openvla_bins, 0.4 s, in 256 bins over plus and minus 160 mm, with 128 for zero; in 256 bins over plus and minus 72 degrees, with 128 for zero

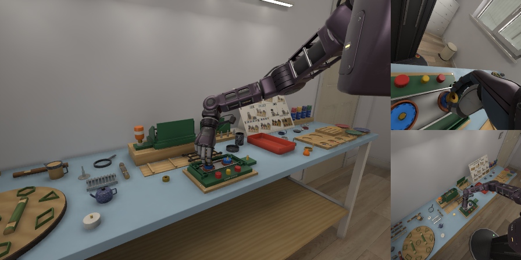R 47 107 666, 1 96 29, -34 28 -90, 17, tips 13 26 104, 20 55 105, 5 55 104, -8 34 53, -18 33 48. Base. Camera 355, -1 -96 -29

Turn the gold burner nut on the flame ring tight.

129 129 128 129 199 149 4 128 129 128 128 126 128 128 127 128 128 128 127 128 128 126 128 128 128
